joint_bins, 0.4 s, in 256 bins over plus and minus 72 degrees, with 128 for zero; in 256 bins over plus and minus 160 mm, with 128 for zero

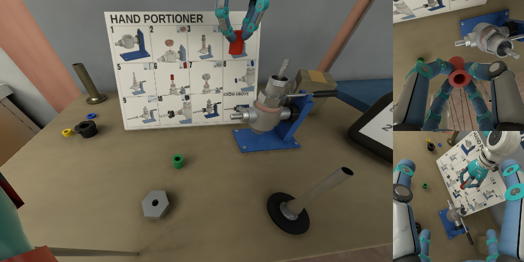R joints 65 56 -18 130 104 -70 112, 333 -82 1408, 17 83 -53, 94 -29 -16, 126, tips 0 -73 123, 72 0 123, 0 72 123, -72 0 123. L joints 81 48 -64 102 -88 88 50, 459 128 1193, 6 -14 -99, 94 -34 10, 21, tips 0 18 122, 17 0 122, 0 -15 123, -17 0 123. Torso joints 630. Base. Head 30 43. Camera 148 41 1229, 63 36 -68, 50 -87 0

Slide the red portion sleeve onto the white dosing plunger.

128 128 128 128 128 128 128 255 128 128 128 128 128 128 128 128 128 128 128 128 139 102 125 96 126 129 124 11 128 128 128 128 128 128 128 128 128 128 128 128 128 128 128 128 128 128
